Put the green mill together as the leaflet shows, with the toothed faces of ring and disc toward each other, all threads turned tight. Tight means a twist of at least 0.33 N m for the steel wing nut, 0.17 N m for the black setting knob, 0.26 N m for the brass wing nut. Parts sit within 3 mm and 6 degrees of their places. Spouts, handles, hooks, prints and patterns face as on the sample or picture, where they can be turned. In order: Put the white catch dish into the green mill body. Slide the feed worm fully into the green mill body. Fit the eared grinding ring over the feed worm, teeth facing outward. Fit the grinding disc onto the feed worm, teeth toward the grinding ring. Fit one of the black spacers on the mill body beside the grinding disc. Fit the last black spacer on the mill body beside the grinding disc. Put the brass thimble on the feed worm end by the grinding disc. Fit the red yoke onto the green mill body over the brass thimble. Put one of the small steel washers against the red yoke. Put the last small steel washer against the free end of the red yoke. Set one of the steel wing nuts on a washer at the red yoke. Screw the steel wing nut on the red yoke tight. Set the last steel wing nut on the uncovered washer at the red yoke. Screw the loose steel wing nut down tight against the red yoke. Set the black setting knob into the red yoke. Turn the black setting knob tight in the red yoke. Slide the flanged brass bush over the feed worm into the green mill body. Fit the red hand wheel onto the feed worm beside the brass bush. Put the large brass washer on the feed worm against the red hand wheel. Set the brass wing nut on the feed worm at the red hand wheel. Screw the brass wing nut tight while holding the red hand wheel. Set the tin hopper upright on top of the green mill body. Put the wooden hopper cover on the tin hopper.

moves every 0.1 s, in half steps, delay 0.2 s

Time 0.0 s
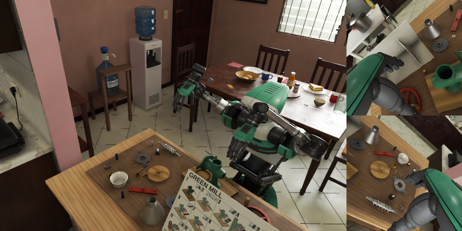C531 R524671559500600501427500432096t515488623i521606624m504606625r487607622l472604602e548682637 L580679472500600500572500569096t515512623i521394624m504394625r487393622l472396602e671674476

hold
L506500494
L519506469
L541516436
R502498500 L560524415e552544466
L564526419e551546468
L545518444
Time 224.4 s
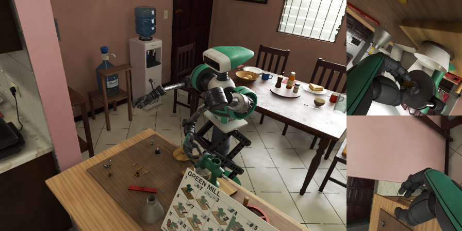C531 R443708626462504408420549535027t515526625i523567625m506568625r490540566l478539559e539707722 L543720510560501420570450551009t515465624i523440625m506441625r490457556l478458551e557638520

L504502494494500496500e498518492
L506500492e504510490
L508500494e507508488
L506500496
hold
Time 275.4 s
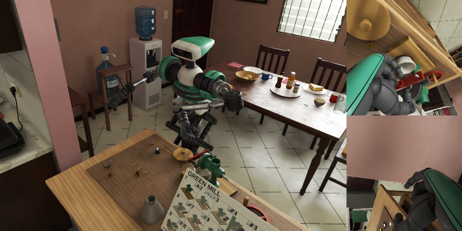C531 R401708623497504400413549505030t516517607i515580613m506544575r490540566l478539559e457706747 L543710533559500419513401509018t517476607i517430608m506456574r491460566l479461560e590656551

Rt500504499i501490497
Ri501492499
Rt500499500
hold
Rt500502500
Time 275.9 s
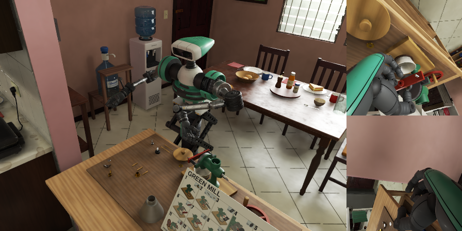C531 R401708623497504400413549505019t517523606i517569608m506544574r490540566l478539559e457706747 L543710533559500419513401509018t517476607i517430608m506456574r491460566l479461560e590656551

Rt500501499i501498499m500500499
Rt500499500i500499500m501500500
Rt500501500i500499500
Ri499501501
Ri500501500m499500500
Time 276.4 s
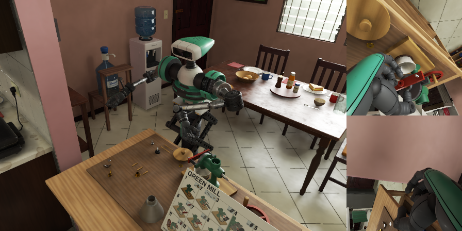C531 R401708623497504400413549505017t517524606i517568607m507544574r490540566l478539559e457706747 L543710533559500419513401509018t517476607i517430608m506456574r491460566l479461560e590656551

Rm499500500
hold
hold
hold
hold
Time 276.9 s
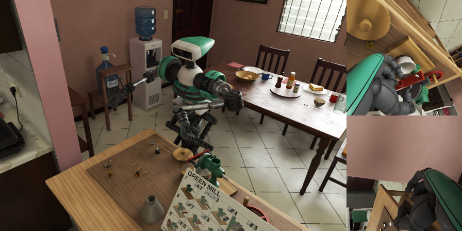C531 R401708623497504400413549505016t517525606i517569607m506544574r490540566l478539559e457706747 L543710533559500419513401509018t517476607i517430608m506456574r491460566l479461560e590656551

R502500500
hold
hold
hold
hold
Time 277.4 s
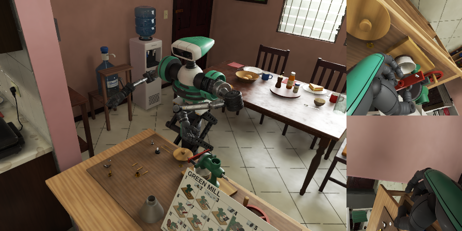C531 R401708623497504400413549505016t517525606i517569607m506544574r490540566l478539559e457707747 L543710533559500419513401509018t517476607i517430608m506456574r491460566l479461560e590656551

hold
hold
hold
B500501503
B499501512
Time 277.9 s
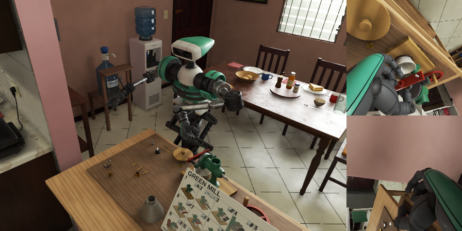C531 R401708623497504400413549505016t517525606i517569607m506544574r490540566l478539559e457707747 L543710533559500419513401509018t517476607i517430608m506456574r491460566l479461560e590656551

B498501524
B497501536
B496502547
B495502557
B495502566
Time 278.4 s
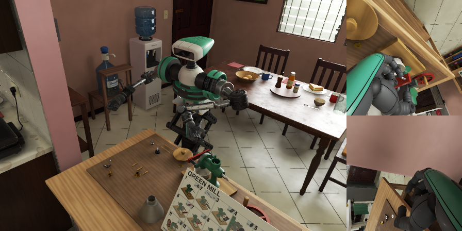C531 R408709607509504400413550494016t517525606i517569607m506544574r490540566l478539559e451707738 L561710534568500426511401510018t517476607i517430608m506456574r491460566l479461560e602656557

B494502573
B494502578
B493502581
B493502582
B493503581
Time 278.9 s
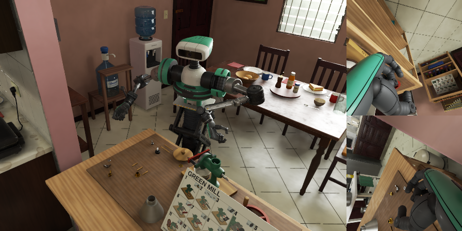C531 R430708578532504405417549474016t517525606i517569607m506544574r490540566l478539559e438707713 L595710543583500445509401513018t517476607i517430608m506456574r491460566l479461560e632656577

L500498502 B494503578
B494502574
B495502568
B495502559
B496502549
